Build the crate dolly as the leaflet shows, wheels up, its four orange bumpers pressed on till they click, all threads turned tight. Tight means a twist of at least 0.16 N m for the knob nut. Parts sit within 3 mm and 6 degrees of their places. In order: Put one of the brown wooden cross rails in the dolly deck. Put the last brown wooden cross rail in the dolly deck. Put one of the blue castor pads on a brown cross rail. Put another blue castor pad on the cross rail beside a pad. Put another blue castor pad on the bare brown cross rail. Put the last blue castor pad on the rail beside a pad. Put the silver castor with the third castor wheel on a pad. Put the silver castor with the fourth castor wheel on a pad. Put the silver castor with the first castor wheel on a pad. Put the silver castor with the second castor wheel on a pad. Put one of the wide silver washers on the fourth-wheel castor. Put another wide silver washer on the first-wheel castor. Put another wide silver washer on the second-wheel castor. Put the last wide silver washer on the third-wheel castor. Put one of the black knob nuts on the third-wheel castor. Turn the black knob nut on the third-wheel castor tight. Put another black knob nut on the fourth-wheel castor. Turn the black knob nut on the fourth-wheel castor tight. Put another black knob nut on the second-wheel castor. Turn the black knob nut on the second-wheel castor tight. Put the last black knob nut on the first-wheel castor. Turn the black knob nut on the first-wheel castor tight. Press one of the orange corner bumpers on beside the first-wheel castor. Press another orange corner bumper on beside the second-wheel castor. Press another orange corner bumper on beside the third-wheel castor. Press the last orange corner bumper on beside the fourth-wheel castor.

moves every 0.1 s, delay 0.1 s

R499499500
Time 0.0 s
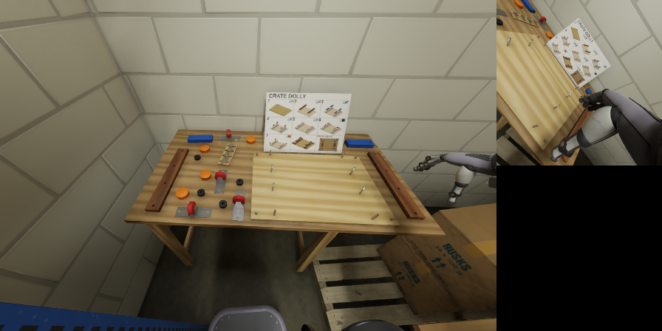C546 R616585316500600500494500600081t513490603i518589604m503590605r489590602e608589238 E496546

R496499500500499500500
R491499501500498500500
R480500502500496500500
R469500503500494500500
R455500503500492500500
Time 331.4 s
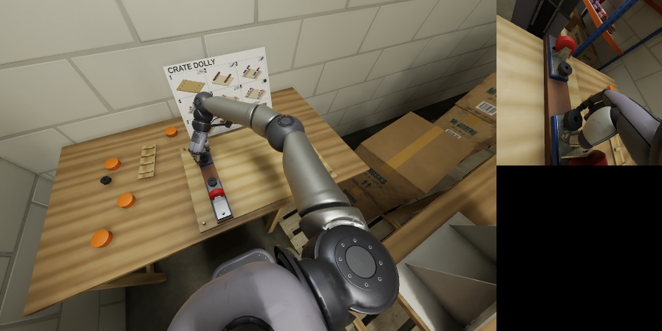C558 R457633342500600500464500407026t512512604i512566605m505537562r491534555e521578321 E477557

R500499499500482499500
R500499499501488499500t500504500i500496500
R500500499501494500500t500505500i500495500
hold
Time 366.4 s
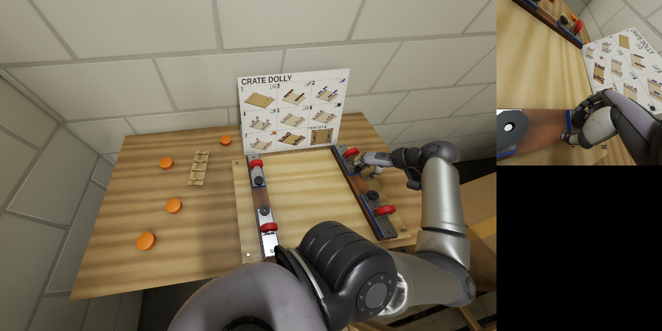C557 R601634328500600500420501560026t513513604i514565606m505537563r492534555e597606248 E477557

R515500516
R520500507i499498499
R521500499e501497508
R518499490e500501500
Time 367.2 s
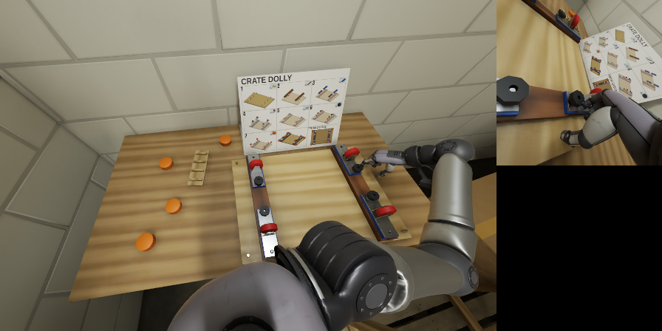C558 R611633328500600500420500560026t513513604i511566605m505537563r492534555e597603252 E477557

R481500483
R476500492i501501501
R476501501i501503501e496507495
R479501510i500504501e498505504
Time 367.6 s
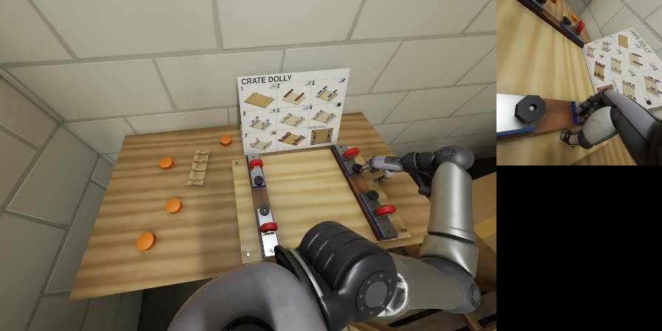C557 R605633323501600500420500560024t513513604i513561605m505537562r492534555e597605246 E477557

R484500517
R492499521
R498499522i499503500
R500499518i498503500
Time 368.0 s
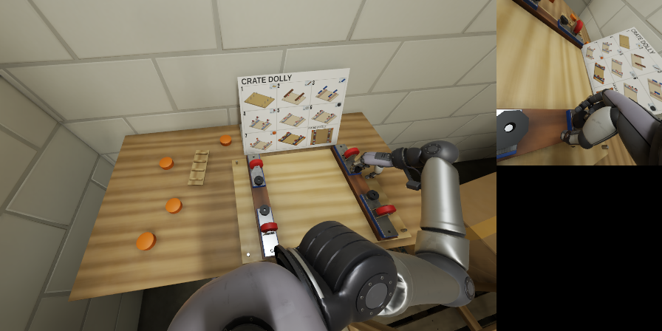C557 R601634328500600500420501560025t513513604i514564606m505537563r492534555e596606248 E477557

R499499512
R497499505
hold
Ri501499500
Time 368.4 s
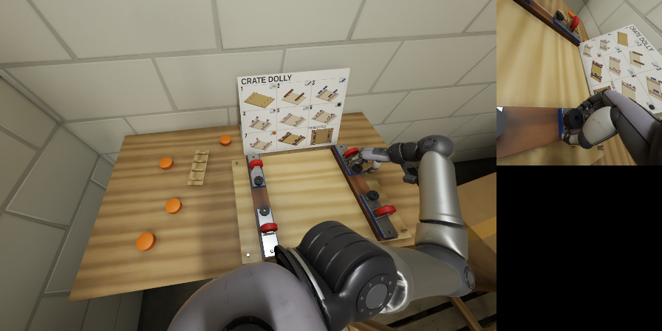C557 R600634332500600500420500560026t513513604i512566606m505537563r492534555e597604252 E477557

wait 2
R499499500500498500500
R499499500500494501500
R499499500500488501500
R499500500500482500500
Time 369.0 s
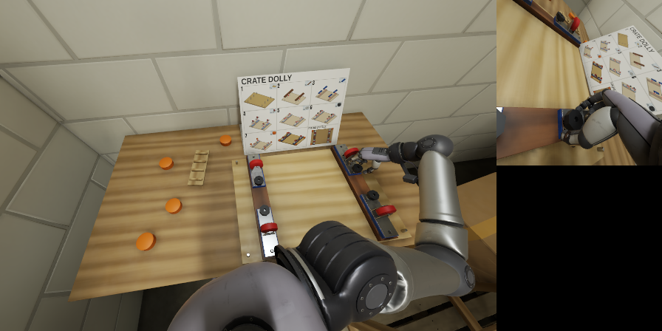C557 R600633332500600500419500558026t513513604i513566606m505537563r492534555e597604252 E477557

R499499500500475500500e503490520
R499499500500469500500
R499499500500465500500
R499499500500463499500e506474529
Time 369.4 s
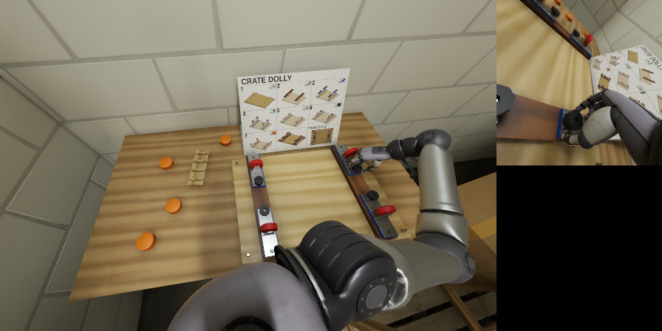C557 R600634332500600500406500534026t513513604i513566606m505537563r492534555e598601258 E477557

R499499500500462499500
R499499500500462500500e503468528
R499500500500462500500
R499499500500463500500
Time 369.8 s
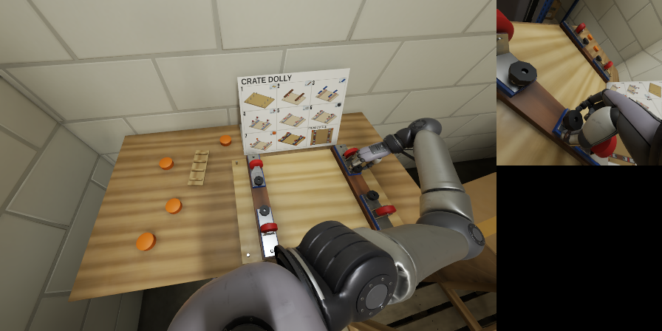C557 R600634332500600500401500490026t513513604i513566606m505537563r492534555e600592268 E477557

R499499500500463500500
R499499500500464500500
R498499500500468500500
R498499500500474500500
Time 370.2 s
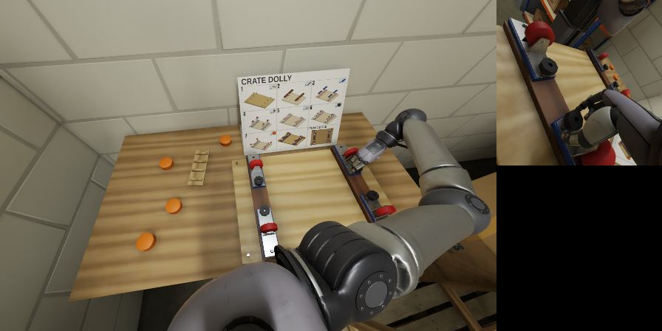C557 R600634332500600500415500448026t513513604i513566606m505537563r492534555e599584277 E477557

R499499499500481500500
R499499499500488500500t500504500i500495500
R499499499501493500500t500505500
R499500500i500495500
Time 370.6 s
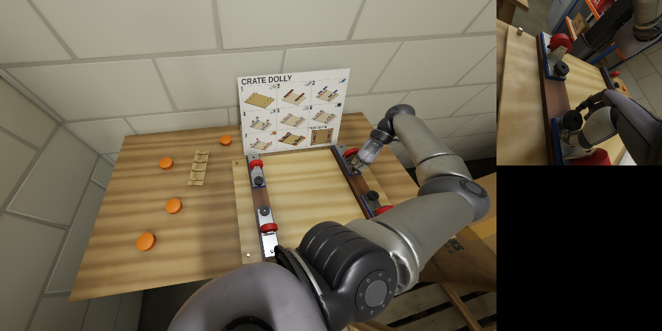C558 R600634332500600500432499427025t513513604i513565606m505537563r492534555e598580280 E477557

Rt500504500i500494500
Rt500504500i500494500
Rt500504500i500499500
Rt500505499i500492498
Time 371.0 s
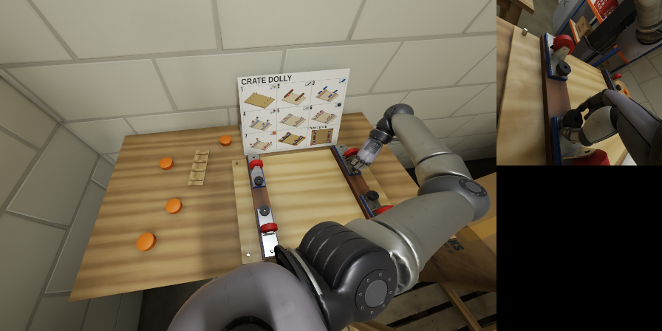C557 R600634332500600500434500425016t513519604i513559606m505537563r492534555e598580281 E477557

Rt502519495i503478493m500500498r500500498
Rt503531488i505467485m500500497
Rt504535485i507464482r500500498
Rt504535484i506463481m500500497r500500498
Rm500500497r500500498
Rr500500498
Rm500500497r500500498
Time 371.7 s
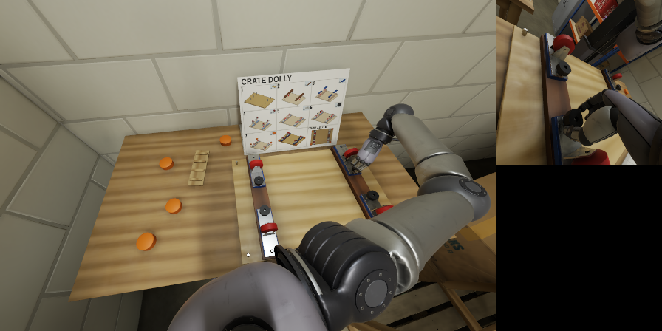C557 R600634332500600500434500425014t513521604i513558605m505537558r492534552e598580281 E477557

hold
Rm500500498r500500498
Rm500500498r500501498
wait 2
R499500499500513500500m500501498r500501498
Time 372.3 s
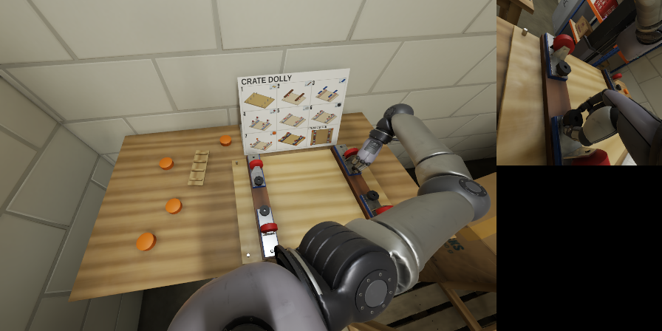C557 R600634332500600500434500425014t513521604i513558605m505537554r492535549e598580281 E477557

R499500499500525500500
R499499499500534500500
R499499499500536500500
R499499499499536500500
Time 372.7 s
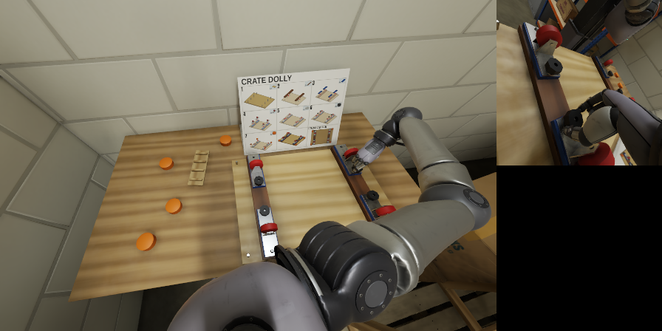C557 R600634332500600500415500447015t512520604i513558605m505538552r492536547e599583277 E477557

R499499499499537500500
R499499500500537500500
R499499500500537500500
R499499499500536500500
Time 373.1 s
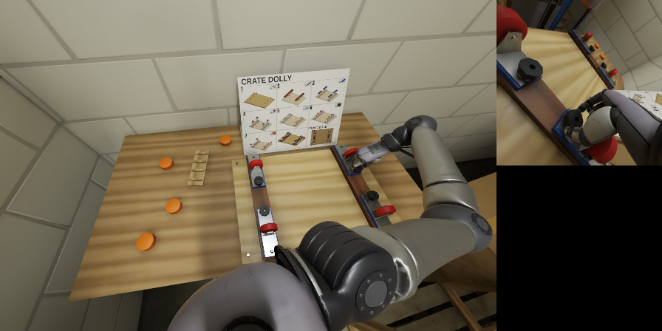C557 R600634332500600500401500488015t512520604i513557605m505538552r492536547e600589269 E477557

R499499499500536500500
R499499499500536500500e498519471
R499499499500537500500
R499499500500537500500
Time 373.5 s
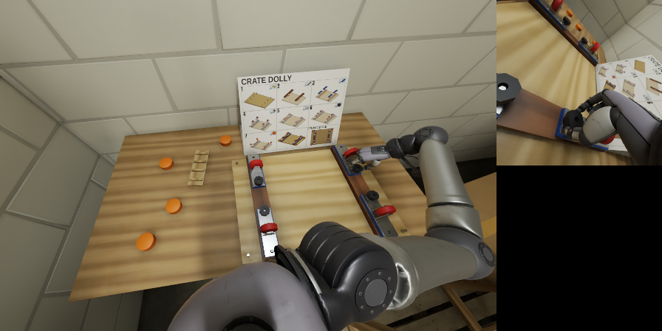C557 R600634332500600500405500531015t511520604i513558605m505538552r492536547e601595259 E477557

R499499500500537500500
R499499500500536500500e494512472
R499499499500536500500
R499499500500536500500
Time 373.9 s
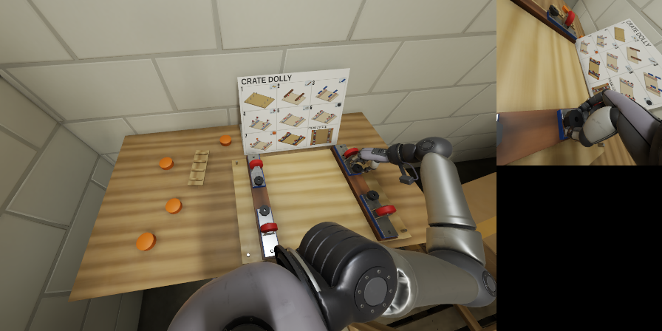C557 R600634332500600500428500569015t511521604i513558605m505538552r492536547e599600249 E477557

R499499499500537500500e494506476
R499499499500537500500
R499499499500537500500
R500499500500536500500e495503485
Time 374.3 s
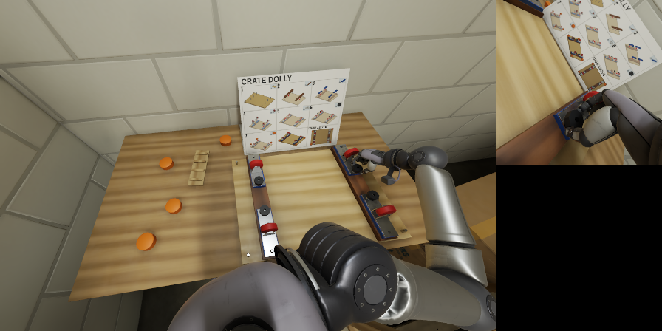C557 R600634332500600500464500593014t509521604i513558605m505538552r492536547e597602240 E477557

R500499500500536500500t510535484i506464481
R500499500500537500500
R500499500500537500500e502493494
R500499499500538500500t514535484
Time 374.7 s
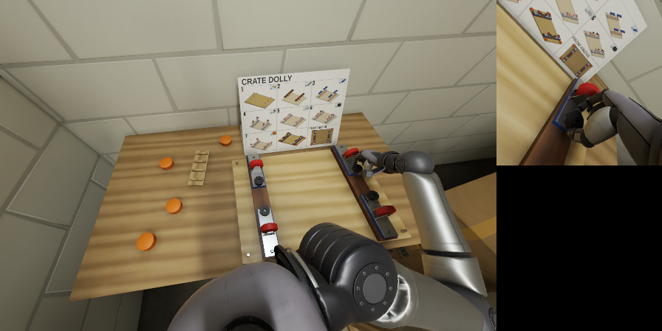C557 R600634332500600500506500600014t506521603i514557605m505538552r492536547e596603235 E477557

R501499499500536500500
R501499499500530500500
R499499499500499500500t519535484i505465482e500500500
hold
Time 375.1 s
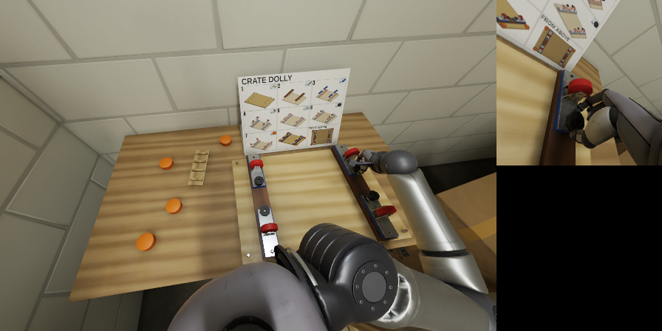C558 R600634332499600501542499591012t500522602i516556605m505538552r492536547e597601235 E477557

Rt523535483
hold
Rt522536482
Rt518534486i504467484
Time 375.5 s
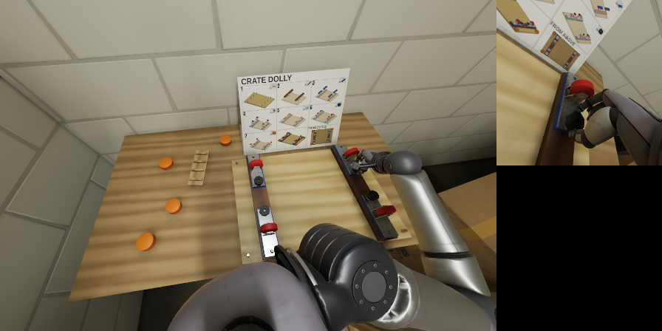C558 R599634332499600501530499595014t503521603i515556605m505538552r492536547e596601235 E477557

Rt511516496i501485495
Rt500499500i500501500
Rt500498500i500502500
Rt500497500i499502500
Rt501496500i500503500
R500500500t504491501i499507500m500499503r500499503
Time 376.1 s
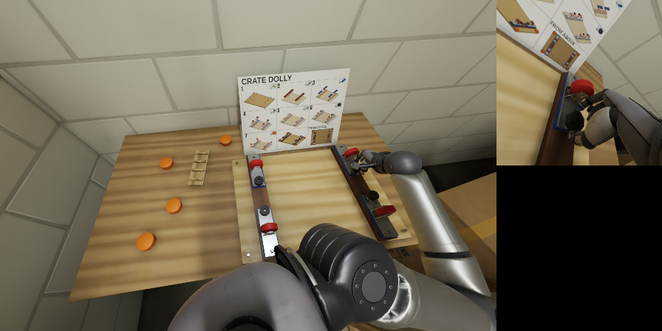C557 R600634332499600501531499595018t503519603i515560606m505538552r492536547e596601235 E477557

Rt506493501i498508499m500500505r500498505
Rt507496501m500500505r500498506
Rt506500501i499500500m500500505r500499505
Ri499498500m500500504r500500504
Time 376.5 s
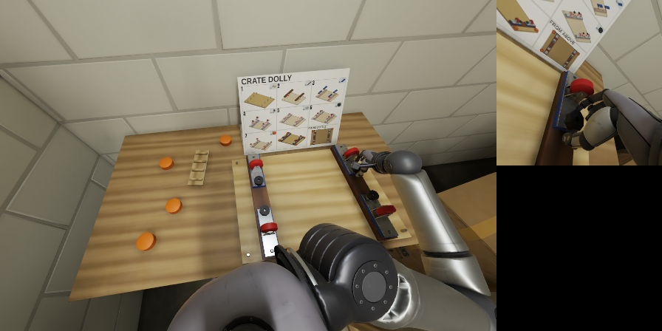C557 R600634332499600501531500595028t509512604i513568605m505538557r492534552e596601235 E477557

R499496500m500499504
R499491500499500499500t502501500
R499480501
R499469501499500499500m500500501
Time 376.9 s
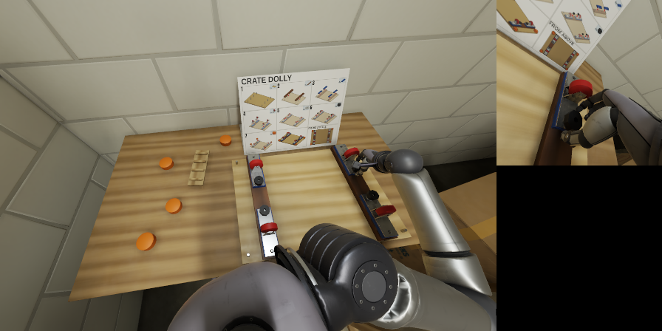C557 R600632332500600500531500595026t512513605i512566605m505536562r492534555e597601235 E477557

R498465501
R498467500
R498476500
R499486500
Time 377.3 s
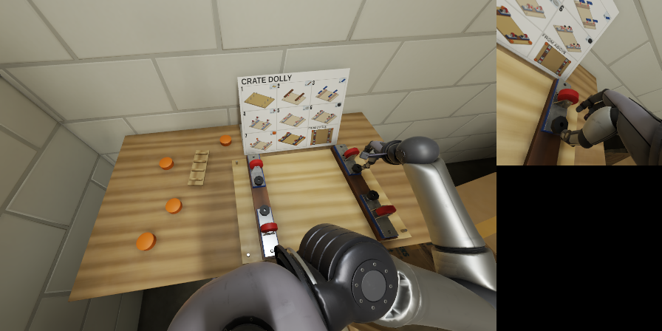C557 R600621332500600500531500595025t513513605i512566605m505537562r492534555e598598238 E477557

hold
hold
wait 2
Rt500496500i501505501m500500505
Rt500488501i503513502m499506523
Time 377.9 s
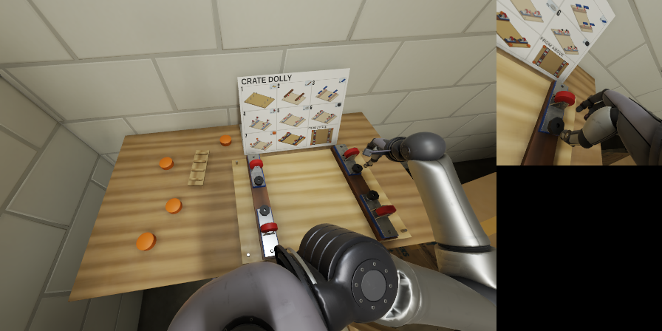C557 R600619332500600500531500595025t513513605i512566605m505537562r492534555e599597238 E477557

Rt500481500i504520500m499528539
Rt500480499i505518498m500547537
Ri505511498m501544521
Rm501531505
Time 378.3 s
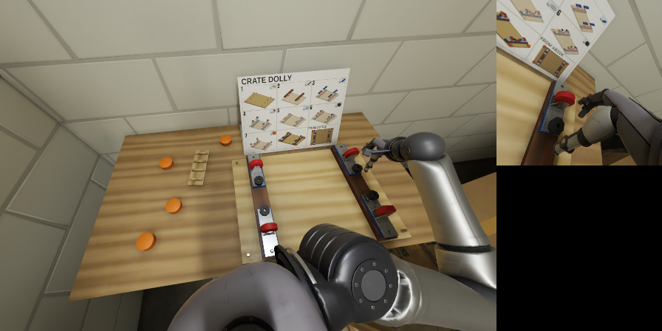C557 R600619332500600500531500595071t513493604i517586605m504568604r492534555e599597238 E477557

hold
hold
Rt500499500
hold
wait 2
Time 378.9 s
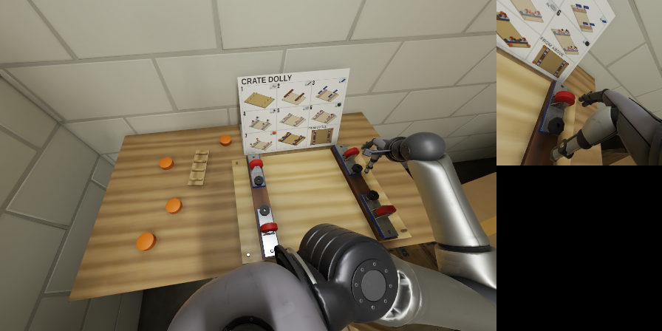C557 R600619332500600500531500595081t513489603i520589604m505589605r492534555e599597238 E477557

R494494502t500505501i500491501m500495499e500502505
R488487504t500512501m500489500
R478476508t500509501i500492501
R467465512t500506500i500495500m500494500
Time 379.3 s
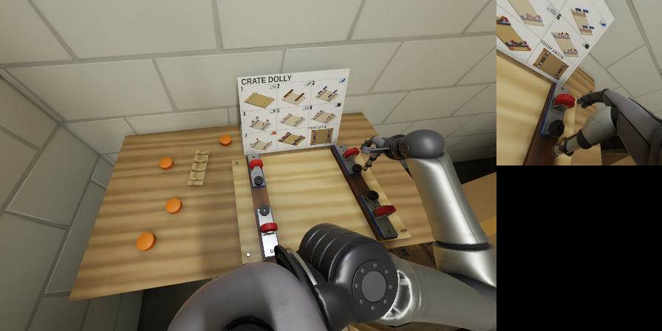C557 R598617333500600500531500595072t513497605i520581605m505582605r492534555e599597240 E477557

R454456517t500504501i500496501m500498500
R444451520500501500500t500514501i500491501m500493500r500500499
R437449522t500501500i500499500m500499500r500500501
R434449523i500501499
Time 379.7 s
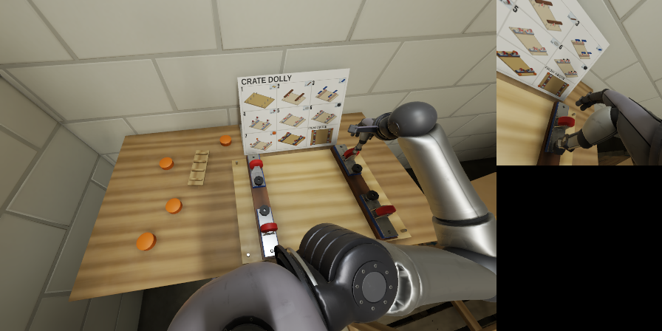C557 R582602339500600500532500595056t513506605i520574606m505576605r492534555e602591251 E477557

R433450523500501500500i500504499r500500501
R433452523
R433461523500501500500
R433471523
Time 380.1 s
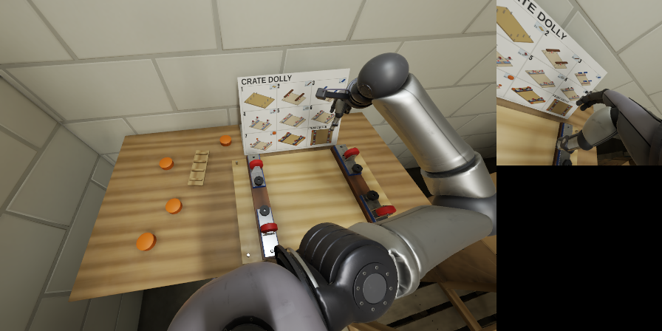C557 R559585346500600500533500594063t513502605i520577605m505577605r492534556e600578274 E477557

R432484523500501500500
R433492523
R433498523
R433500523500501500500
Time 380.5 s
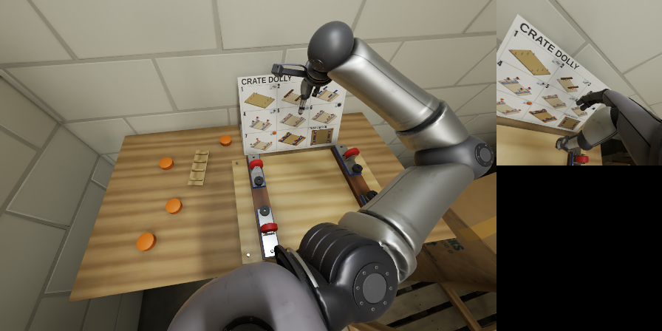C558 R536579355500600499534501594063t513501605i520577605m505577605r492534556e590564294 E477557

R433500523
R433500522
R433503522e445486532
R433507522501501500500
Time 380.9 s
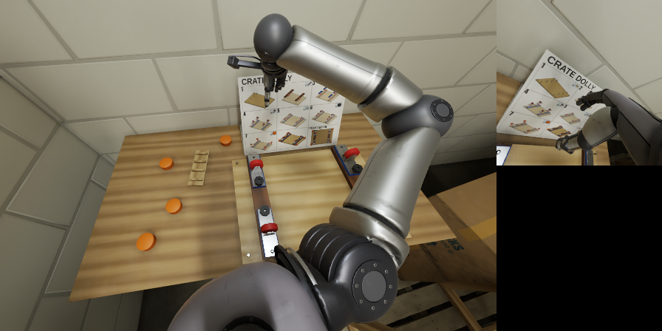C558 R514580363500600499535501594063t513501605i520577605m505577605r492534556e574555307 E477557

R433516522
R434524522
R438533520
R444539518e448514514
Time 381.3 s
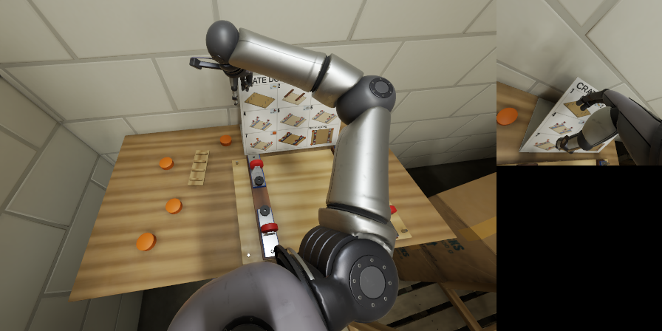C558 R491585371501600499536501593063t513501605i520577605m505577605r492534556e553552316 E477557

R455542515501501501500e456519511
R466543511e467521508
R479542506e479520506
R489542503
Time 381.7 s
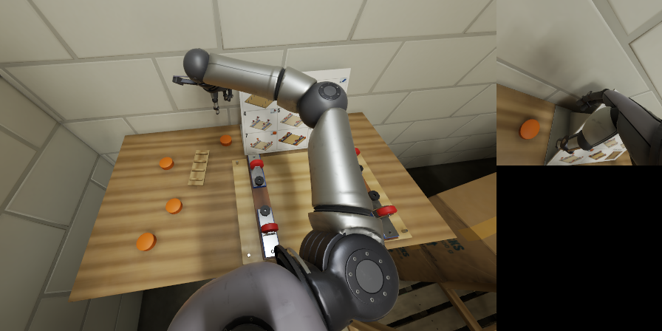C558 R476600376500600499537501593063t513501605i520577605m505577605r492534556e537557320 E477557

R496542500
R499542499
R500542498
R500542499e500521502
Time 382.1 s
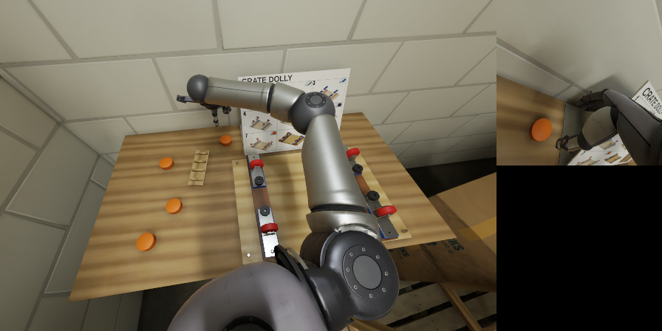C558 R474615377500600500537500593063t513501605i520577605m505577605r492534556e534564322 E477557

R500541499
R500541499
R500538498
R500534498
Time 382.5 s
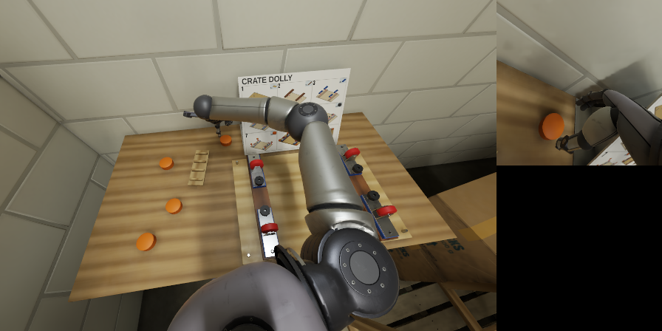C558 R474630377500600500537501593063t513501605i520577605m505577605r492534556e533570322 E477557

R499525498
R499516499
R499508499
hold
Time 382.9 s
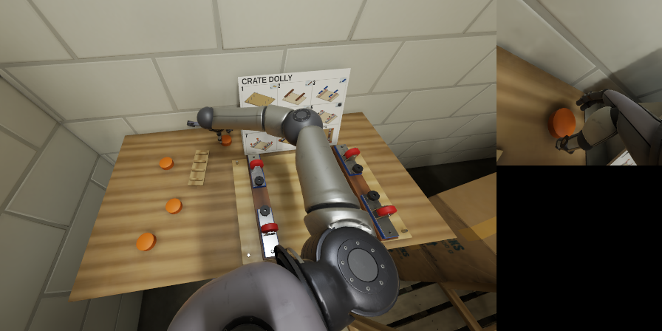C558 R474639376500600500537500593063t513501605i520577605m505577605r492534556e532574322 E477557

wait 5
R500498498
hold
hold
R500499499
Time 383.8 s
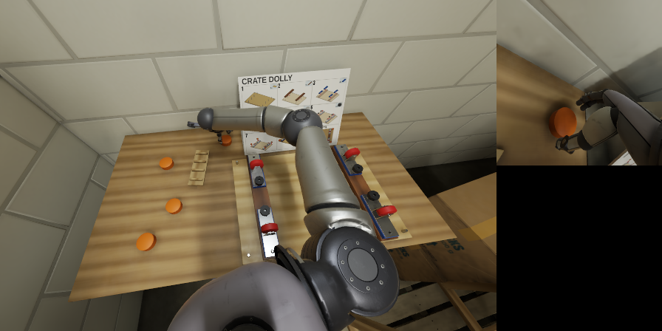C558 R474639376500600500537500593063t513501605i520577605m505577605r492534556e532575322 E477557

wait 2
R500501499500500499500
R500504500
R500511500e497510500
R499516500t500504500i500494500m500496500
R499517499m500495500
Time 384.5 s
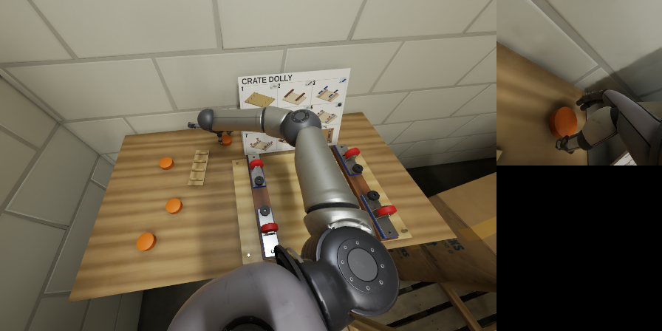C558 R474640377501600500537500593063t513501605i520577605m505577605r492534556e531576322 E477557

R499513499t500504500i500494500m500495500
R500507499t500504500i500494500m500495500
Rt500504500i500494500m500495500
Rt500504500i500494500m500495500
